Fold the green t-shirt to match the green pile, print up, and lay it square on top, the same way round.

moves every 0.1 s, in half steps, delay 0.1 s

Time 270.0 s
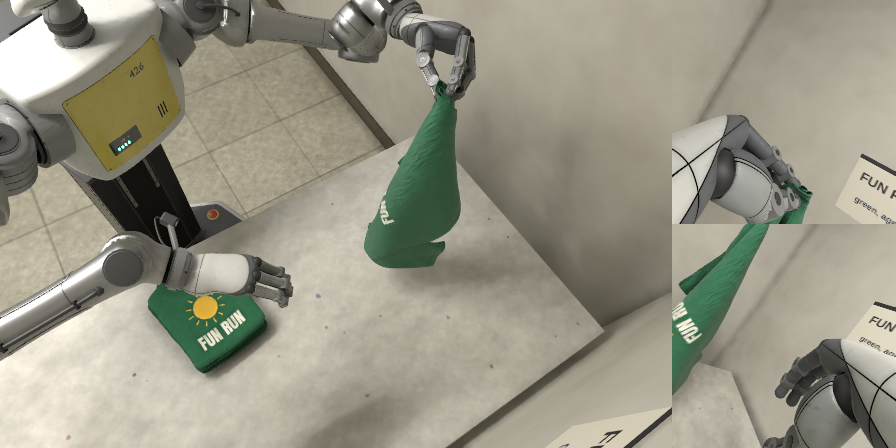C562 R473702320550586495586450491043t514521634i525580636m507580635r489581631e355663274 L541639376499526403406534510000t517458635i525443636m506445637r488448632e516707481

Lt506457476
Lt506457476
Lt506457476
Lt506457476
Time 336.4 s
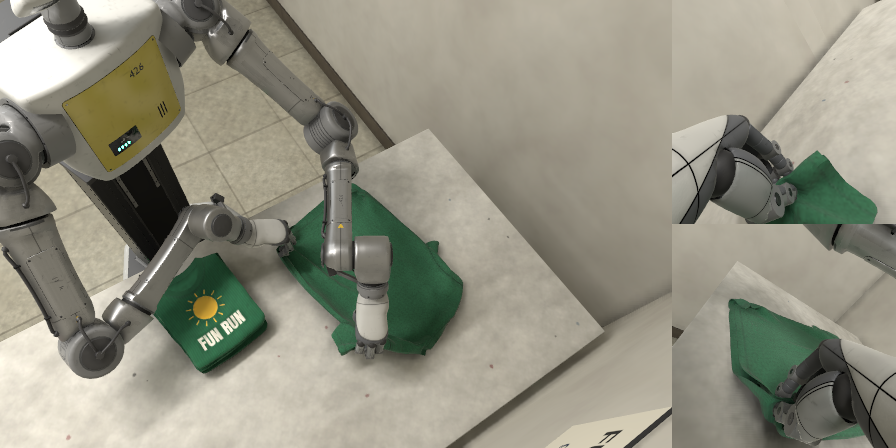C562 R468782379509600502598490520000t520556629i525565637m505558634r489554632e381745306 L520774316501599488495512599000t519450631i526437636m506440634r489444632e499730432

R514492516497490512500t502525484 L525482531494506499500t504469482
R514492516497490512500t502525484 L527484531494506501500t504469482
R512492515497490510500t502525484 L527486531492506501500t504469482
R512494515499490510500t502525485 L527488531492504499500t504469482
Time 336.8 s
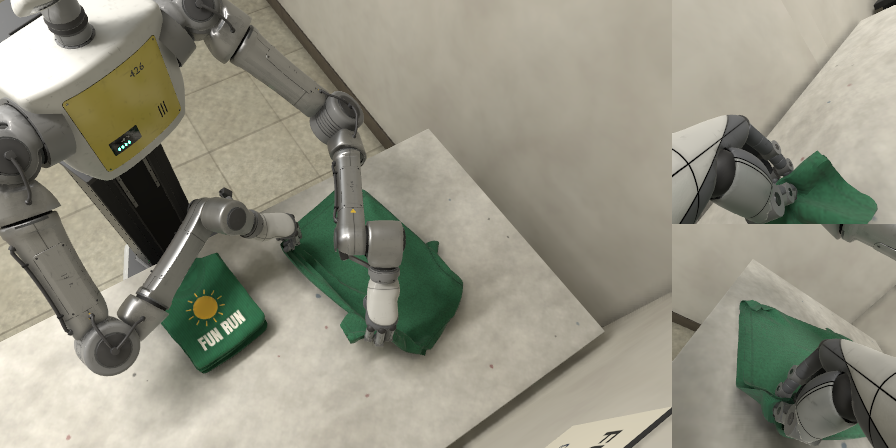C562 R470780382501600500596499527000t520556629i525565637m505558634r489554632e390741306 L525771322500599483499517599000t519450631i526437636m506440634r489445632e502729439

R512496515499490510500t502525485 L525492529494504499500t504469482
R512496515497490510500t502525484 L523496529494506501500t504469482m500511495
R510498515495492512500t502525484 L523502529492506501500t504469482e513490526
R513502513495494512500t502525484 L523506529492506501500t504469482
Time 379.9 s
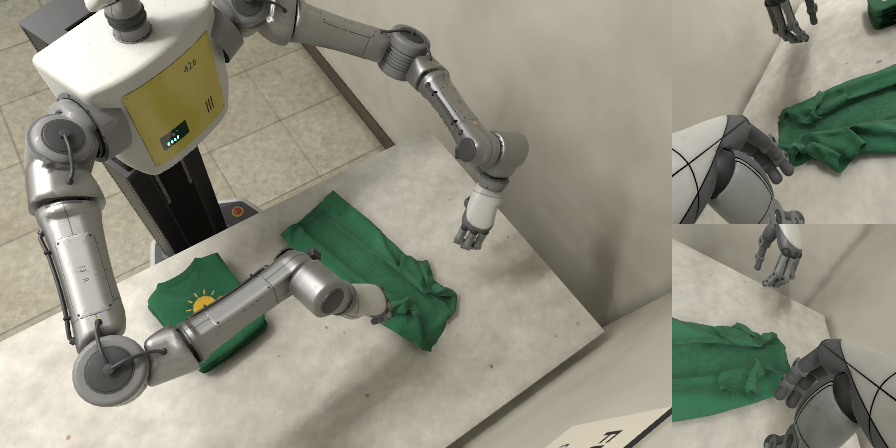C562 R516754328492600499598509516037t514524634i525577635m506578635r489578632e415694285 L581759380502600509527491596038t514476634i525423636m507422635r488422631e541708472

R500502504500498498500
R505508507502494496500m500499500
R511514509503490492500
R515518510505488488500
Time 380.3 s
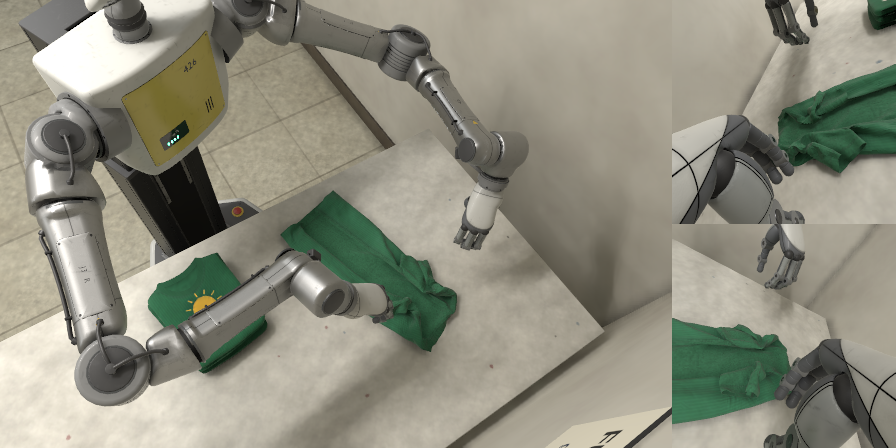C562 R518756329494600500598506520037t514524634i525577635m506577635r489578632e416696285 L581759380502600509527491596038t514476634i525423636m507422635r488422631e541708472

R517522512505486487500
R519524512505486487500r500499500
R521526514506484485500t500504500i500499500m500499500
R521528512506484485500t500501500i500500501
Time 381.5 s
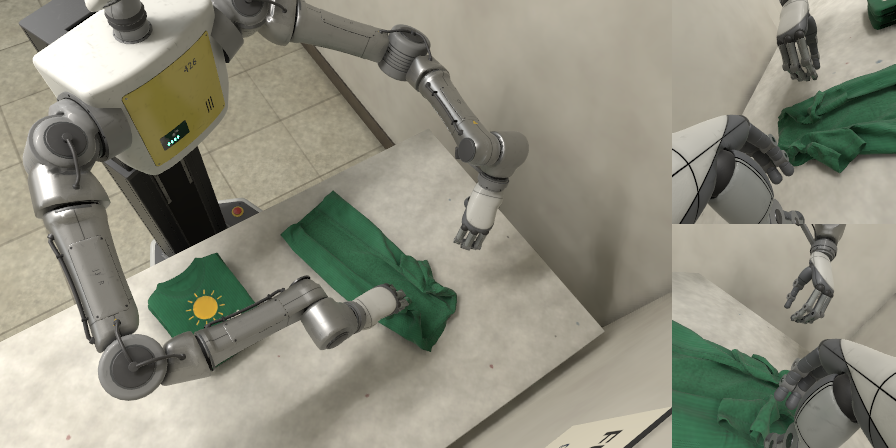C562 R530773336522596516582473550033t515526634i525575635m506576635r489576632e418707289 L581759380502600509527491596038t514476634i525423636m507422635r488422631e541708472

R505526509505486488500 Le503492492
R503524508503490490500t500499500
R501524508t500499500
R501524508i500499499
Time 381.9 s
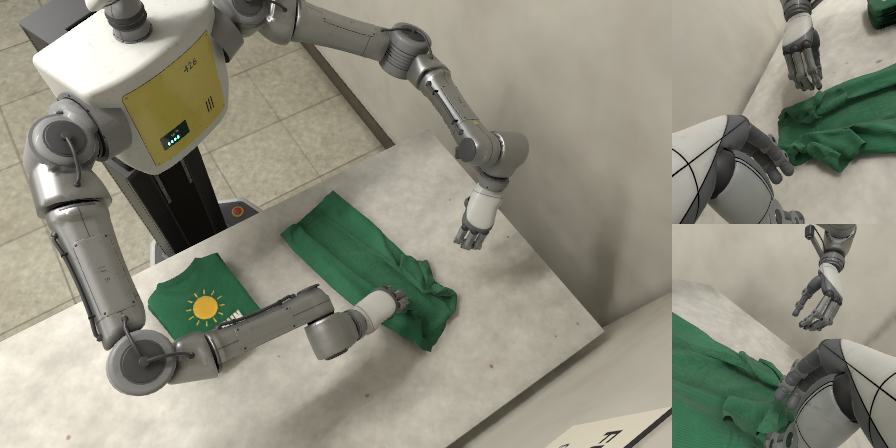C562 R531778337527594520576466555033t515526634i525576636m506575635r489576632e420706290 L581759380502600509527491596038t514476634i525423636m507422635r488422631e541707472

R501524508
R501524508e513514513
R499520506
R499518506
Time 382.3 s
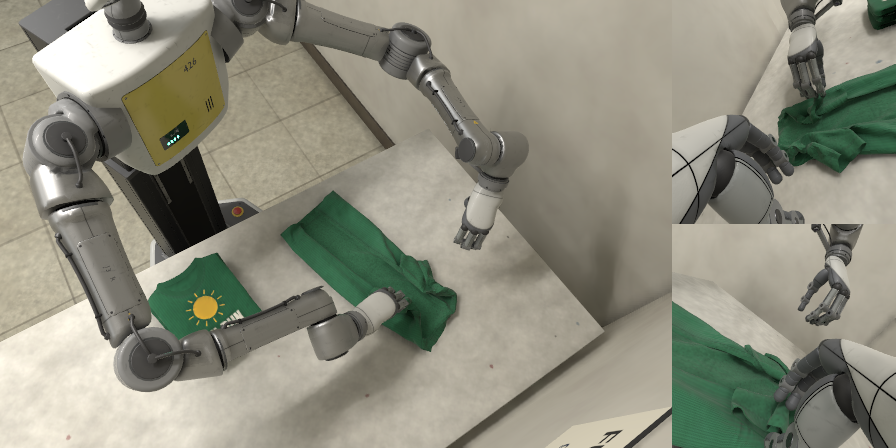C562 R532783339527594521576466555033t515526634i525575635m506575635r489576632e422709292 L581759380502600509527491596038t514476634i525423636m507422635r488422631e541707472

R498514504
R498508502 L498496500
hold
hold
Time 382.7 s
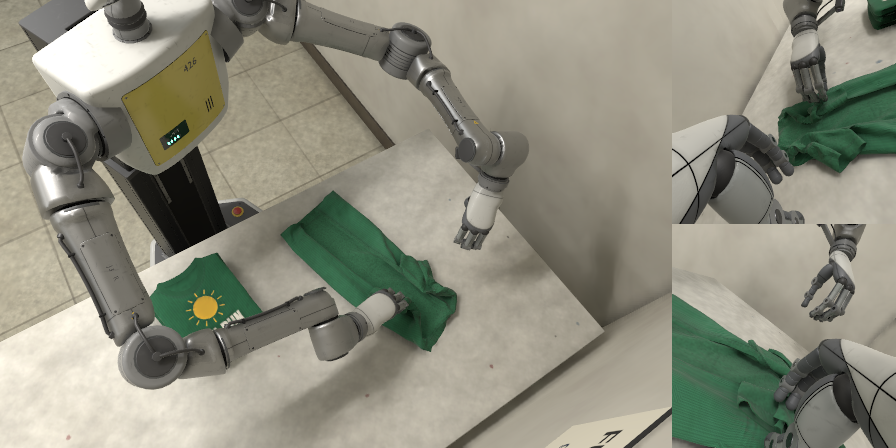C562 R533786339527594520576466555033t515526634i525575635m506575635r489576632e423711294 L581759380502600509527491596038t514476634i525423636m507422635r488422631e541706472

hold
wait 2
R496496504
hold
hold
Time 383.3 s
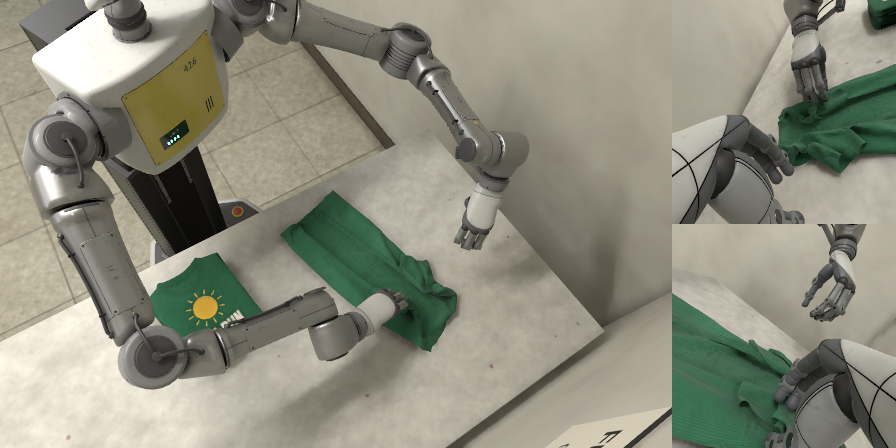C562 R533786339527594520576466555033t515526634i525575635m506575635r489576632e423711294 L581759380502600509527491596038t514476634i525423636m507422635r488422631e541706472

hold
R498500502t500502500i500498500m500498500r500497500
R500502500t501510498i500495499m500497499r500494500
R502502500t502525493i499488497m500493498
R502500500t504537485i498480493m500489496r500496500
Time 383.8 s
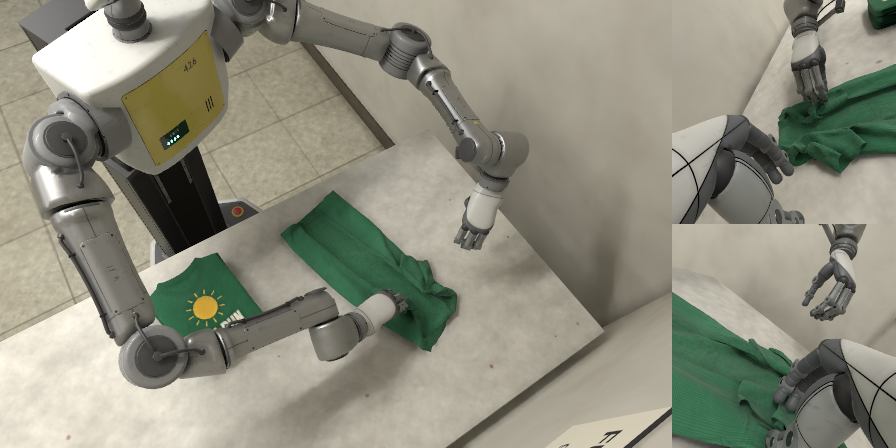C562 R533787339527594520576466555024t516532633i525572634m506573635r489572632e423712294 L581759380502600509527491596038t514476634i525423636m507422635r488422631e541706472

Rt503532485i498482493m500489496r500497500
R500498502t501519491i499487496m500491498r500496500
Rt500514494i499487496m500496500r500496500
Rt500516492i498484495m500495499r500496500
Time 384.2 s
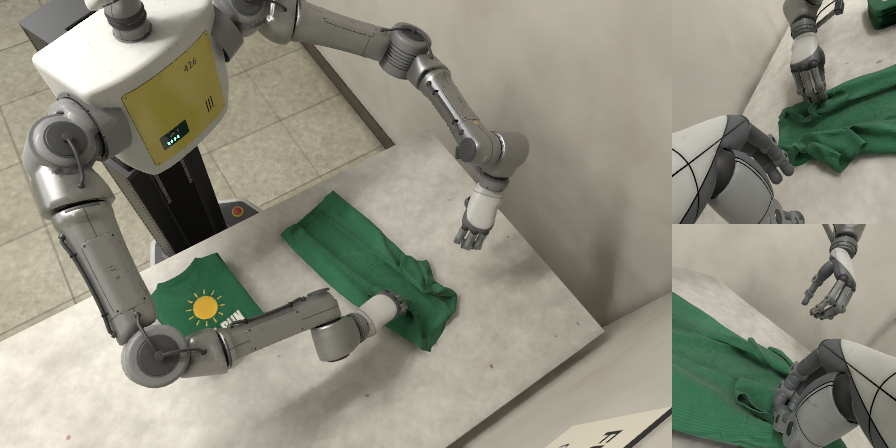C562 R534787339527594520576466555000t519552627i524564633m506562632r489568632e423712295 L581759380502600509527491596038t514476634i525423636m507422635r488422631e541706472

R498498502t500514494m500495499r500495500
Rt500515493i498484494m500494499r500495500
R500498504t500514494
Rt501520489i498480492m499492497r500497500
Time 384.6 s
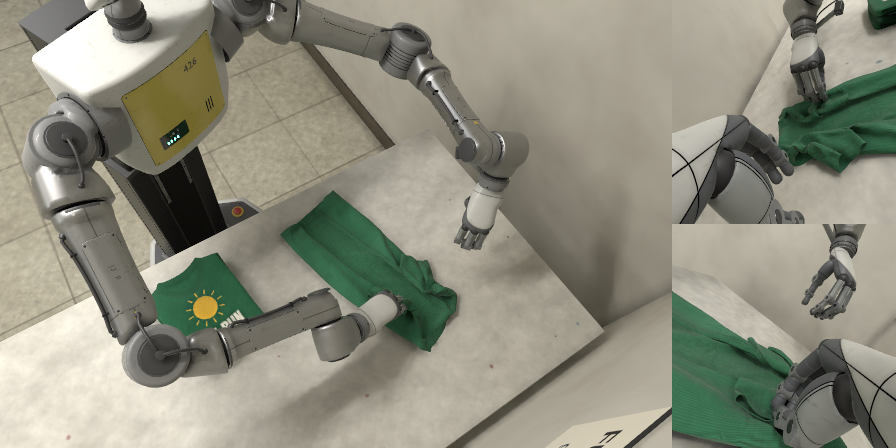C562 R534787339527594520576466555000t519552628i525564634m507561633r489561632e424713295 L581759380502600509527491596038t514476634i525423636m507422635r488422631e541706472

R500498504t501520490m499492497
R498498504t502522488i496480492m499491497r500498500
R497498506t501520489i496483493m500491497r500498500
Rt501519489i496481492r500498500
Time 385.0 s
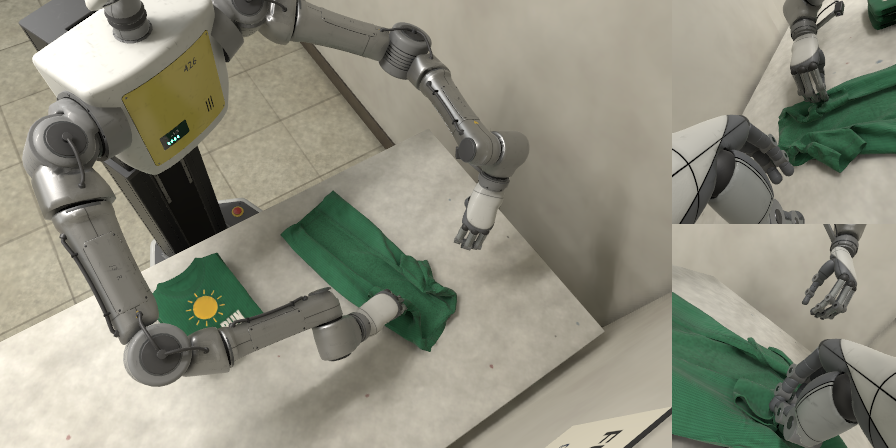C562 R534788339527594520576466555000t520557627i524561634m506557633r489559632e424713295 L581759380502600509527491596038t514476634i525423636m507422635r488422631e541706472

Rt501520488i497478490m500493497r500498500
Rt501520489m500493497r500497500
Rt501520488i495478490
Rt502521488i502475489
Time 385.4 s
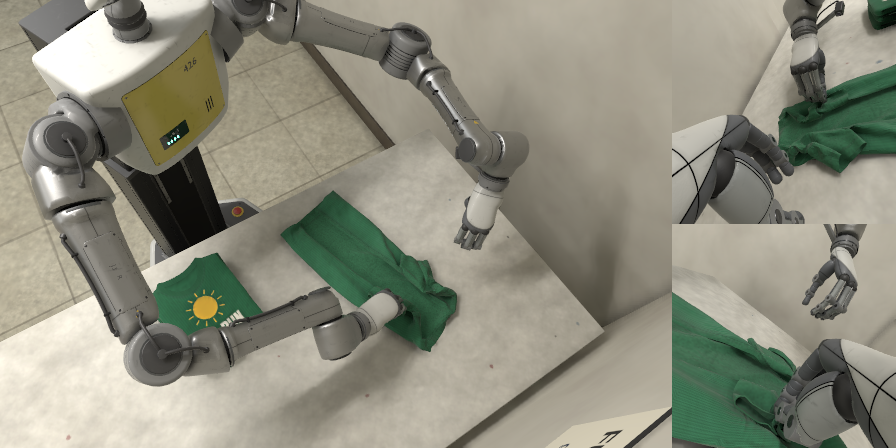C562 R534787339527594520576466555000t520557628i518563635m506554632r489556632e424713295 L581759380502600509527491596038t514476634i525423636m507422635r488422631e541706472

Rt502521488
Rt502520488
Rt502520487i497474488m500494497
R498496502t502521487
R500492504498500502500t502521487r500499500
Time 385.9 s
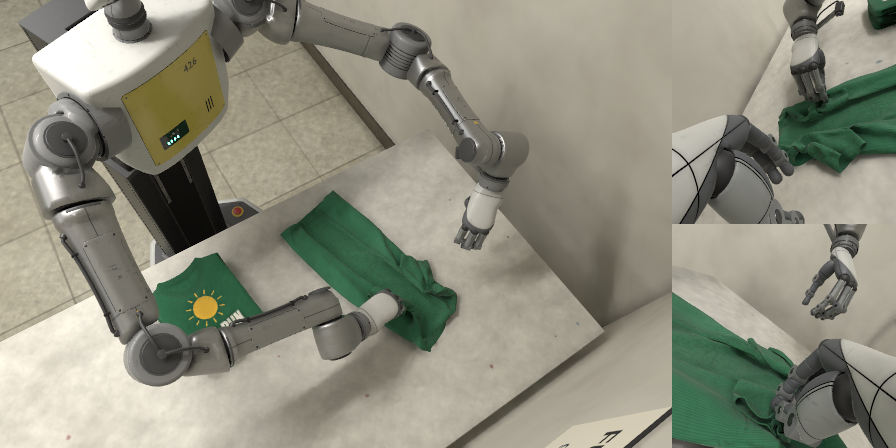C562 R534787339527594520576466555000t520558628i526563636m506554632r489555632e424713295 L581759380502600509527491596038t514476634i525423636m507422635r488422631e541706472

R502488504496502504500t502521487i494476489
R503484506495502508500t502521487e522472500
R505480507493502509500t502521487e528466501
R507478511491504511500t502521487i493476489e530470505
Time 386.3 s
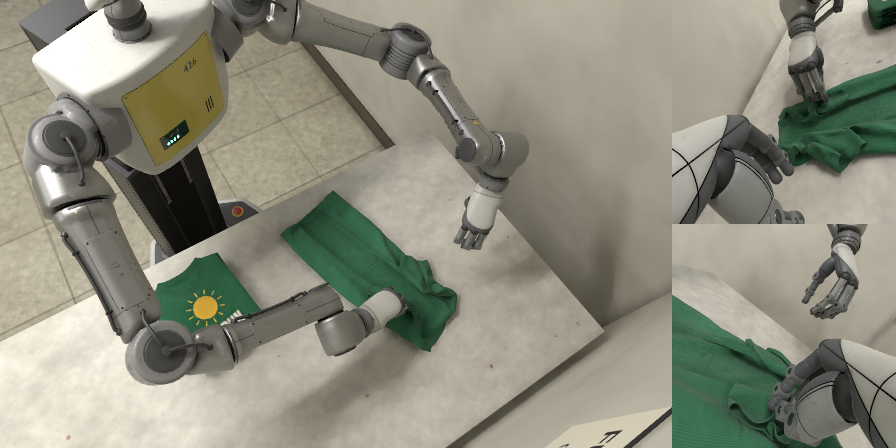C562 R535785340524595518578470555000t520558628i528561635m506554632r489555632e427709295 L581759380502600509527491596038t514476634i525423636m507422635r488422631e541707472

R509478513491504511500t502521487m499493497e529476509
R510478515493504511500t502521487
R513482513493504511500t502522487r500499500
R516482516493506511500t502521487i493475489
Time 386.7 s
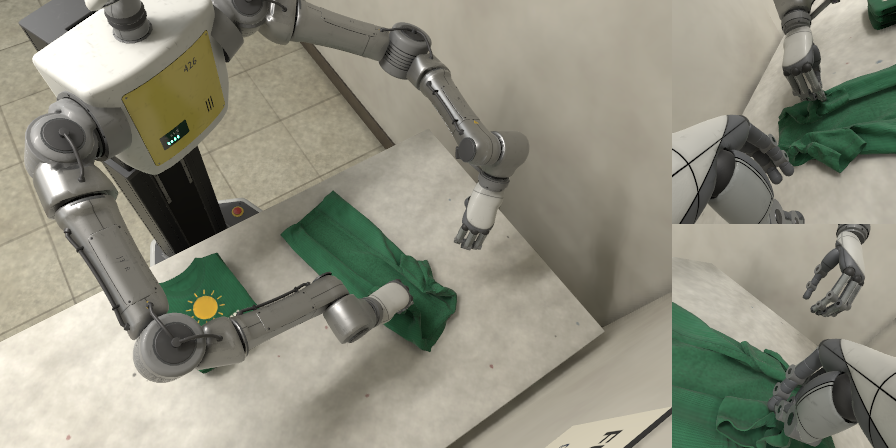C562 R538781342516598511581480555000t520558628i527562636m506550631r489555632e432704296 L581759380502600509527491596038t514476634i525423636m507422635r488422631e541706472

R516484518493506509500t502521487
R518484520493506509500t502521486i493474488
R518486520493504509500t502522487r500499500
R518490520493504509500t502522487
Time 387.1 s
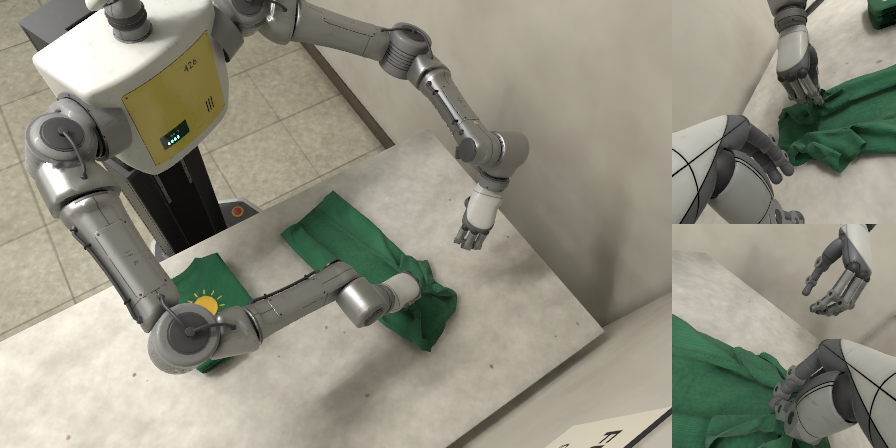C562 R542779345509599506585489552000t520559628i527562636m505548630r489554632e437702299 L581759380502600509527491596038t514476634i525423636m507422635r488422631e541706472

R518492520493504509500t502522486
R518496520493506511500t502522486i494473488
R518498518493506511500t502522486m500498500 L496498500
R518502520495506512500t502522485i494472487
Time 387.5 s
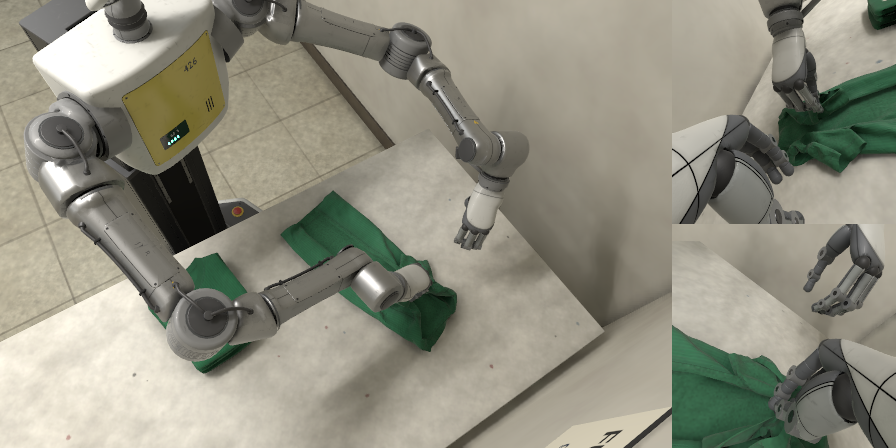C562 R546778349501600501587499549000t520559628i526563637m505548630r489553632e445700304 L581759380502600509527491596038t514476634i525423636m507422635r488422631e541706472

R516502520495504512500t502522486
R518504520493504509500t502523486m500499499r500499500
R516506520493506509500t502523486
R516506520493506511500t502523485
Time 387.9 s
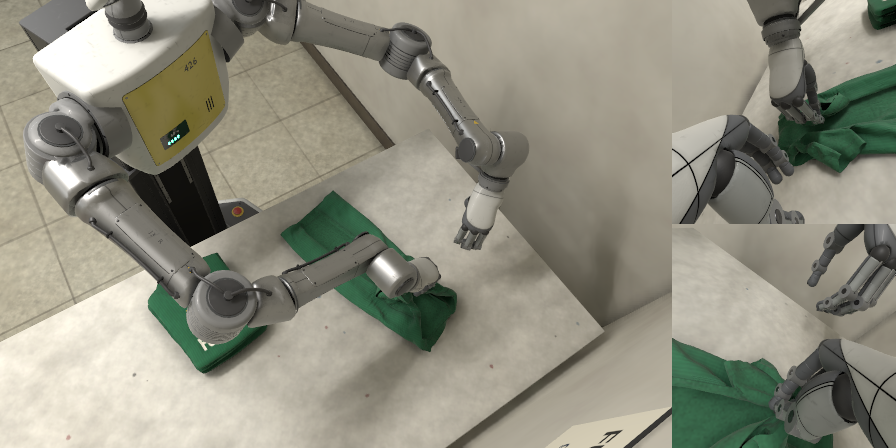C562 R550779353493600497588508546000t520559629i526563637m505546630r489552632e452698311 L581759380502600509527491596038t514476634i525423636m507422635r488422631e541707472

R516506518493504511500t502523485
R516508518493504511500t502523485i494471487
R514508518495504512500t502523485
R512508515495504510500t502523485
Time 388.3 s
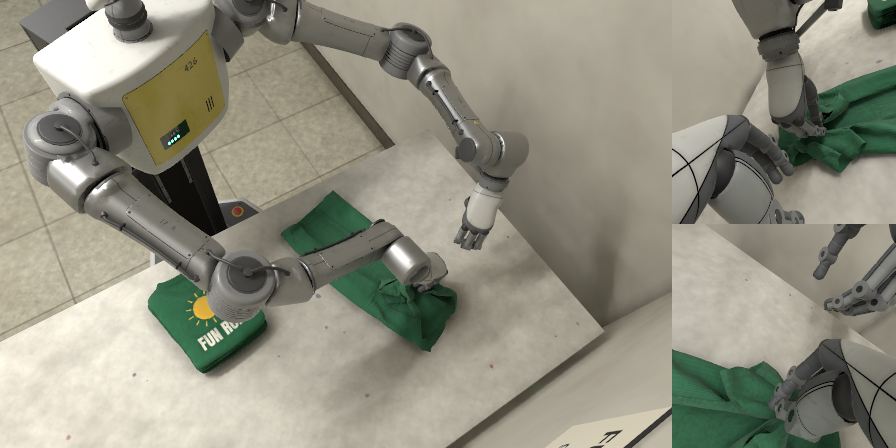C562 R554781356484598493589518543000t520559629i527563637m505546630r489552632e459698321 L581759380502600509527491596038t514476634i525423636m507422635r488422631e541707472

R509508513495504508500t502523485m500499500
R505506509495504506500t502523485
R501502506498502504500t502523485
Rt502523485
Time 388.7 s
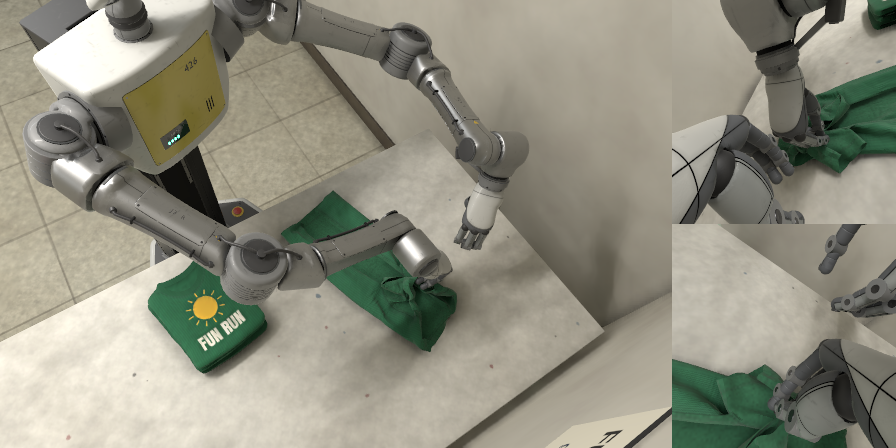C562 R556783359478597490589524540000t520559629i527563637m505546630r489552632e464699329 L581759380502600509527491596038t514476634i525423636m507422635r488422631e541707472

Rt502523485
Rt502523485
Rt502523485
Rt502523485
Rt502523485
R496498498t502523485
Rt502523485
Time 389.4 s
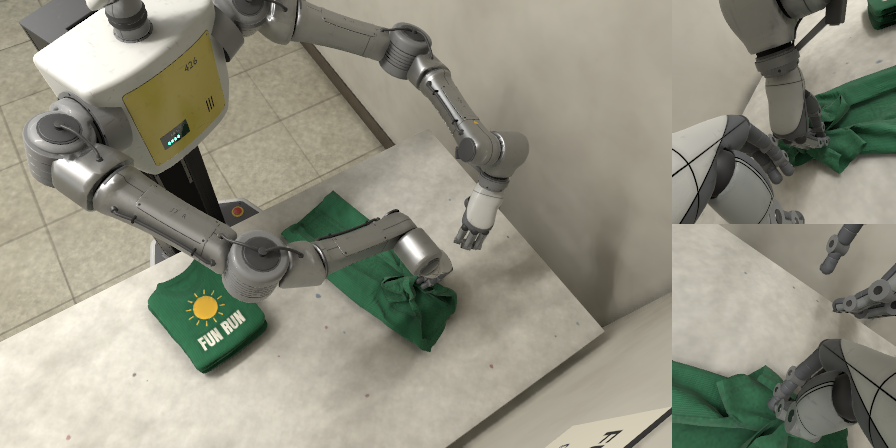C562 R556783359478597490589524540000t520559629i527563637m505546630r489552632e465699330 L581759380502600509527491596038t514476634i525423636m507422635r488422631e541707472

Rt502523485
Rt502523485
Rt502523485
Rt502523485
R494500497t502523485
R492504495t502523485
R491506491t502523485e502502504
R491506491t502523485i493474488
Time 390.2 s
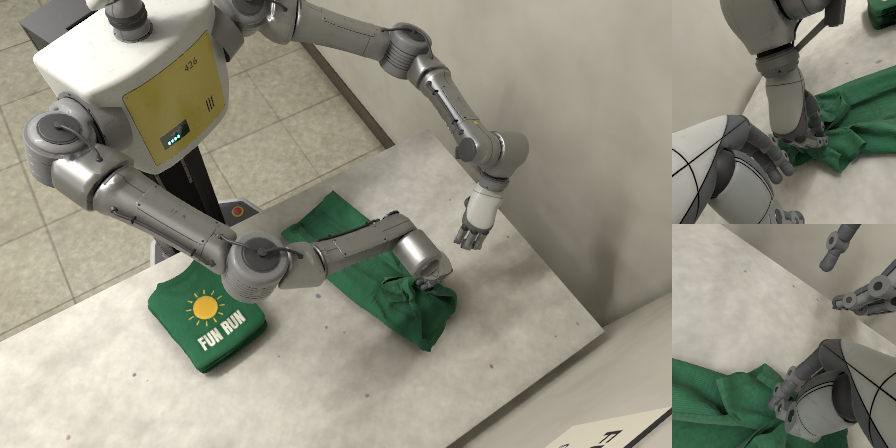C562 R556784358478597490589524540000t520559629i527563637m505546630r489552632e464699330 L581759380502600509527491596038t514476634i525423636m507422635r488422631e541707472

R493504493t501517490i494476489m500502500r500501500
Rt498499500i496487495m501509503r500506500
Rt497484505i498497498m501514505r500508500
R496496502t496481505i499498498m501514505r500508500
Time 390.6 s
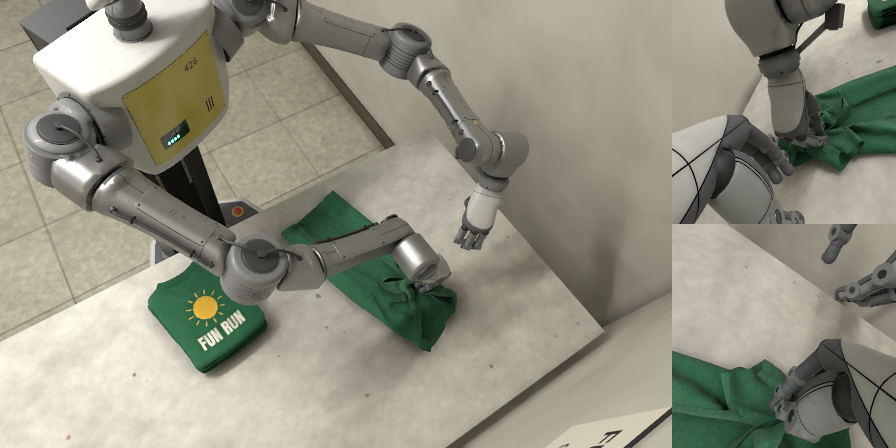C562 R555786357478597490589524540000t520558629i525563637m506548630r489553632e464699329 L581759380502600509527491596038t514476634i525423636m507422635r488422631e541707472

Rt496479506m501515506r500505500
Rt498488503m500507503
Rt499495500i500503500m500503500r500504500
hold
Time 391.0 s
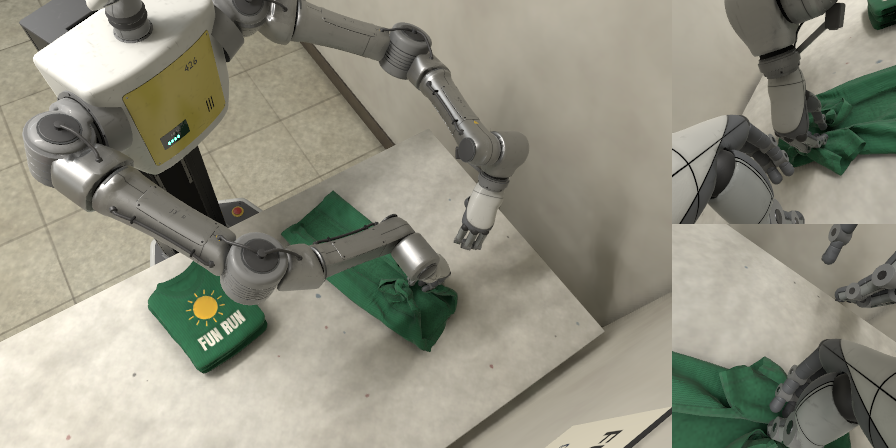C562 R555785357478597490589524540008t516538635i525561635m507563636r489561632e464699329 L581759380502600509527491596038t514476634i525423636m507422635r488422631e541707472

hold
Rt500499500i500502500m500501500r500502500
R498496502t500498500i500503500m500503500r500503500
Rm500502500r500502500
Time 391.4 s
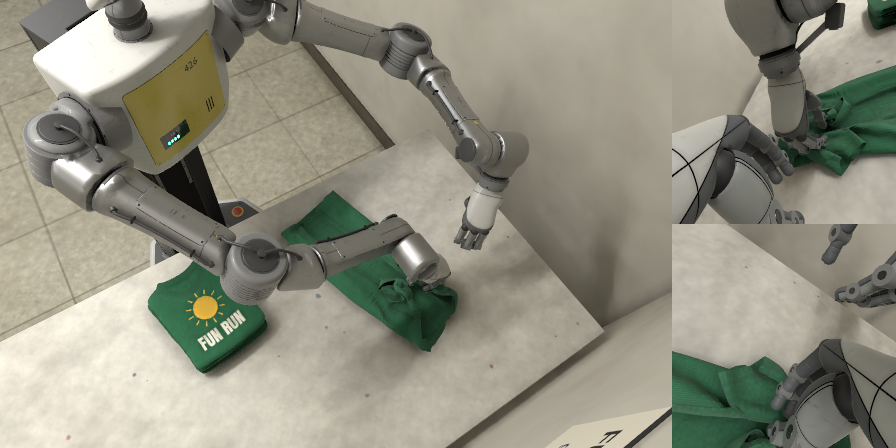C562 R555785357478597490589524540012t516536634i525564635m507564635r489565632e464699329 L581759380502600509527491596038t514476634i525423636m507422635r488422631e541707472

R498494502t499496500i500504500m500504500r500504500
R498494502t500498500i500502500m500502500r500502500
Rt499496500i500504500m500505500r500505500
R496496502t500498500i500502500m500502500r500502500
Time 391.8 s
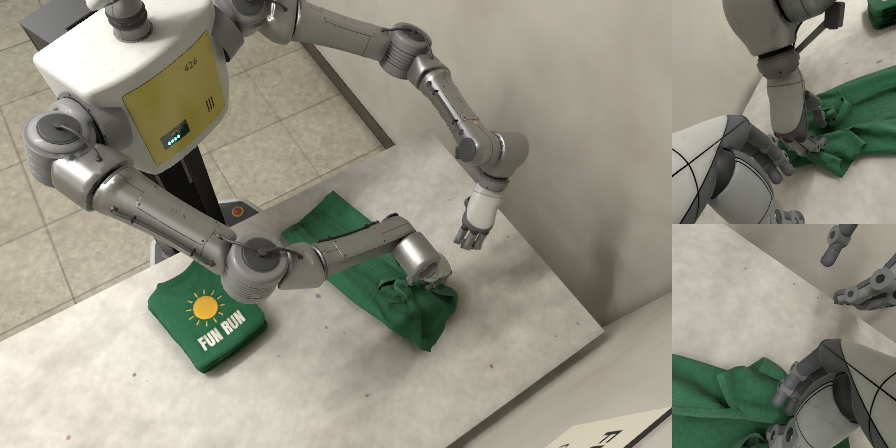C562 R555785358478597490589524540019t516533634i525568635m507568635r489569632e464699330 L581759380502600509527491596038t514476634i525423636m507422635r488422631e541707472

R496494502t499496500i500505500m500504500r500504500
R496490500500500498500t500498500i500502500m500501500r500501500
R496486498500502496500t499497500i500503500m500503500r500503500
R494482497500502496500r500501500
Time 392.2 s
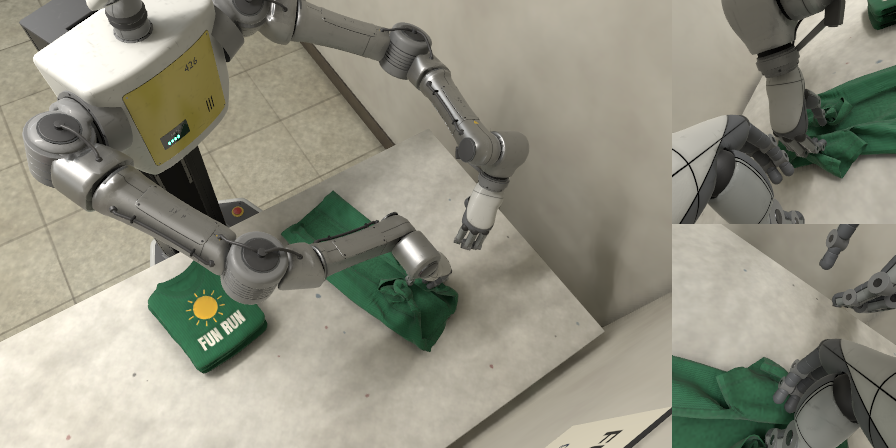C562 R555784358478597491589524539026t515530634i525572635m507572635r489572632e464698329 L581759380502600509527491596038t514476634i525423636m507422635r488422631e541707472

R494478499502502496500t500498500i500502500m500503500r500502500
R494472499502502496500
R494468497502502496500t500498500i500502500r500502500
R492466497502502496500m500501500r500502500
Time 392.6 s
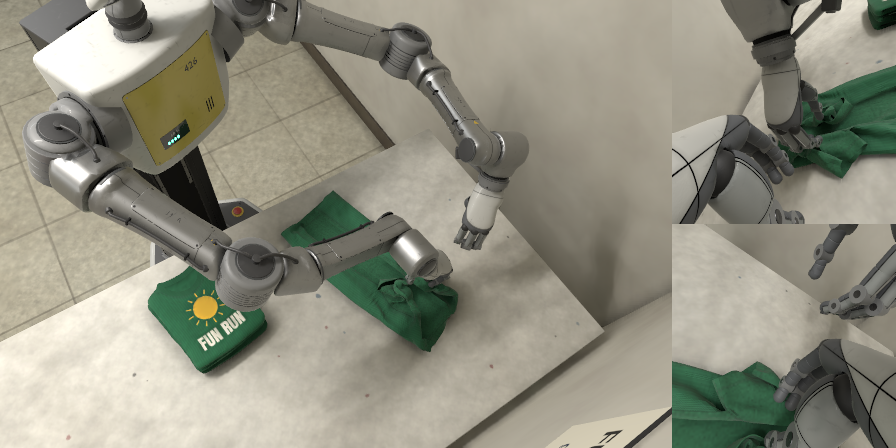C562 R555779357481598492590521538031t515528634i525574635m507575635r489575632e463696325 L581759380502600509527491596038t514476634i525423636m507422635r488422631e541707472

R492466495502502496500t500498500m500501500
R492468497502502496500
R494474497
R494480499
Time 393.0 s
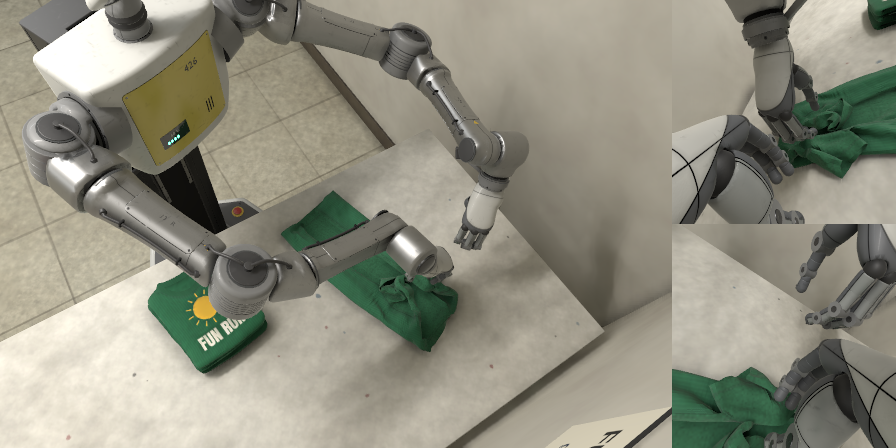C562 R555773357484598493591518537034t515526634i525576635m507576635r489576632e461693321 L581759380502600509527491596038t514476634i525423636m507422635r488422631e541707472

R496488500
hold
hold
R491492493500502498500e500494496 L496498500498500500500
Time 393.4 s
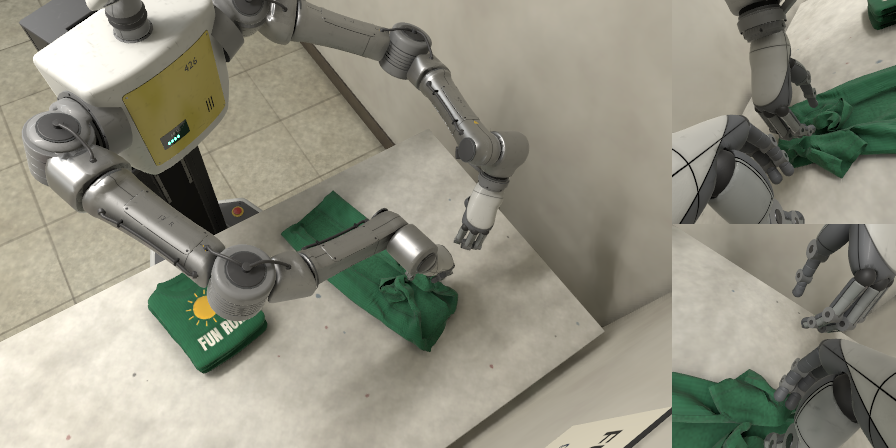C562 R555771357483598494591518537034t514526634i525576635m507576635r489576632e460692320 L581759380502600509527491596038t514476634i525423636m507422635r488422631e541707472

R485486488500506498500t500499500i500501500m500501500r500501500
R478478480500508496500 L494498501496502502500
R471474475500510496500t500499500m500501500 L492498501494504501500
R465470466500514496500m500501500 L490500503494504501500
